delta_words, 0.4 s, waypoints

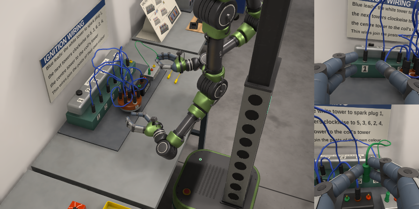R 7 1197 1622, -89 2 46, 45 -12 88, 6, tips 0 -13 145, 12 10 147, -12 11 146. L -122 1284 1289, -87 -16 47, 47 0 88, 28, tips 0 23 146, 12 -22 147, -12 -22 147. Base. Camera 1420, 0 68 73, 100 0 0

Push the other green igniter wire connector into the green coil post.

R left 49 down 98 near 17 cw 9 tipleft 1 close 6t500507497i500494498m500494498 L right 0 close 1t500500500i500501500 B500500500
